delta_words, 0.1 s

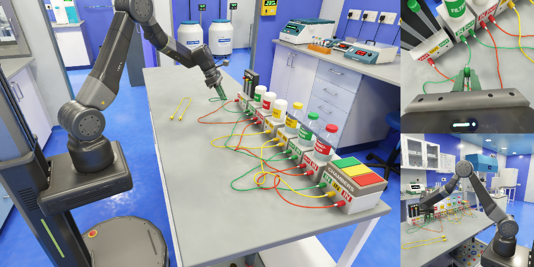R 106 452 1064, 45 88 -14, -28 -1 -96, 13. Base. Camera 547, -1 53 85, 100 2 0

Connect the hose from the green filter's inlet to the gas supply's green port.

R right 32 down 4 away 9 ccw 18 close 13 B500500500
